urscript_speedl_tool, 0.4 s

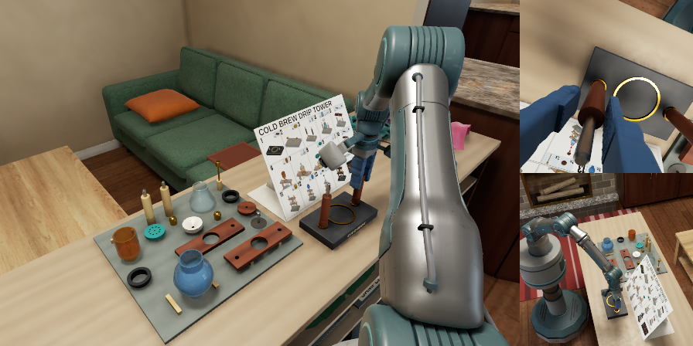R 289 596 823, 0 100 0, -69 0 -72, 34. Base. Camera 713, 0 56 83, 100 0 0

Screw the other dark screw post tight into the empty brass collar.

speedl(in_tool([0.029, -0.014, -0.001, 0.00, 0.00, -2.14]), a=5)
rq_move(160)
set_base([0.000, 0.000, 0.000])
